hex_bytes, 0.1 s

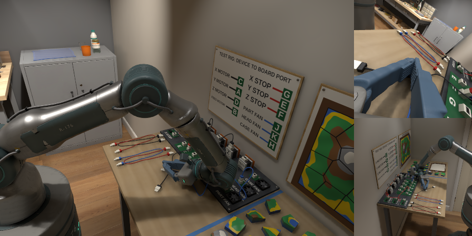R -16 602 697, -76 37 53, 50 -17 85, 0. Base. Camera 628, 2 49 87, 100 -5 0

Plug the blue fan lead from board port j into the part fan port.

8188047F8800800800FFF800800800
